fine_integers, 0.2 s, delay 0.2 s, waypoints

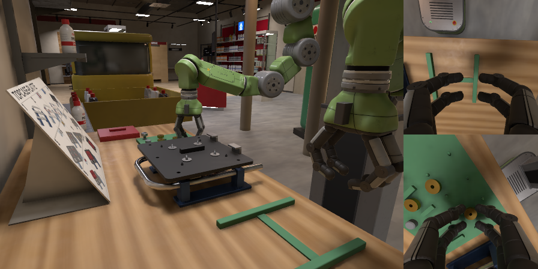R 447 -280 28, 0 0 -100, -81 59 0, 16, tips 18 -16 147, 18 16 146, -18 16 147, -18 -16 147. L 433 310 113, 0 0 -100, -1 100 0, 24, tips 18 20 131, 18 -20 131, -18 -20 131, -18 20 130. Base. Camera 818 536 302, -44 -85 -28, -89 46 0
44731,-27957,2818,-14214,28001,61,1609,1844,-1628,14674,1842,1581,14618,-1842,1599,14673,-1842,-1626,14674,43284,31020,11274,-156,31408,35,2421,1842,2003,13061,1842,-2019,13065,-1842,-2001,13065,-1842,2043,13034,0,0,0

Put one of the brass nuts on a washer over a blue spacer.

44737,-27919,1557,-14204,27972,32,1619,1844,-1624,14677,1842,1612,14629,-1842,1588,14625,-1842,-1622,14626,43254,31040,11264,-151,31395,18,2525,1842,2077,13007,1842,-2037,13094,-1842,-2075,13046,-1842,2102,13038,-8,-11,-1
